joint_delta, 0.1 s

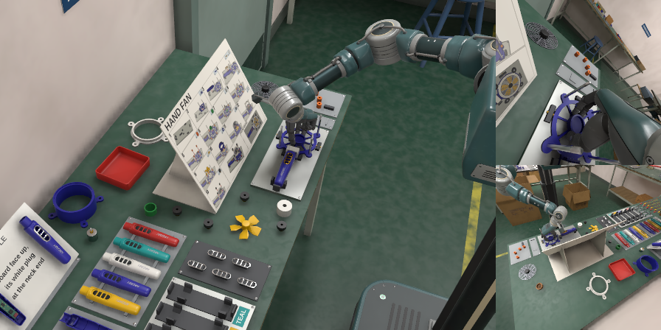R joints 69 30 -97 76 63 -103 148, 526 -206 777, -12 5 -99, -19 -98 -2, 33, tips 15 20 124, 24 66 125, 6 71 126, -10 43 56, -22 41 51. Torso joints 709. Base. Camera 292 1066 1963, 20 -67 -72, -94 -34 5

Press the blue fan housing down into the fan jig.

R500500501500501500500505t500497500i500503501m500503500r500500500l501500501
